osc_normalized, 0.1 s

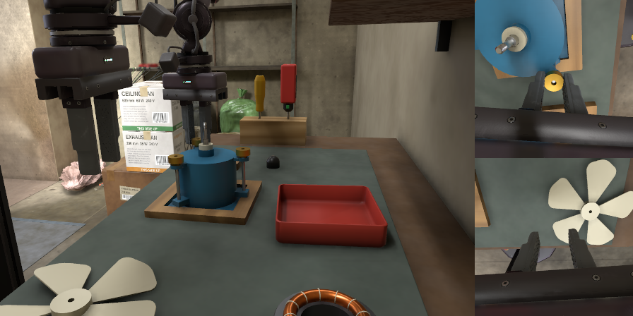R 411 -237 1014, 0 1 -100, 6 -100 -1, 37. L 426 61 965, 0 0 -100, -98 21 0, 22. Base. Camera 656 -604 1131, -22 93 -29, 98 22 -3

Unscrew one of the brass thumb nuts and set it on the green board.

[0.000, 0.000, 0.000, 0.000, 0.000, 0.000, 0.33, 0.000, 0.000, 0.000, 0.000, -0.001, 0.318, 1.00, 0.000, 0.000, 0.000]
